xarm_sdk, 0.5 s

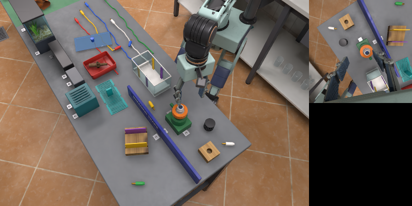R 579 153 219, 7 5 -100, 81 -59 2, 76. Base. Camera 1028 313 963, -41 -29 -86, -56 83 -1
arm.set_servo_cartesian([578.9, 153.1, 219.3, 178.8, -4.7, 54.0])
arm.set_gripper_position(471)
base.move(0.0, 0.0, 0.0)

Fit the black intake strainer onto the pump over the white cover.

arm.set_servo_cartesian([543.2, 205.9, 177.0, 176.7, -20.7, 42.0])
arm.set_gripper_position(452)
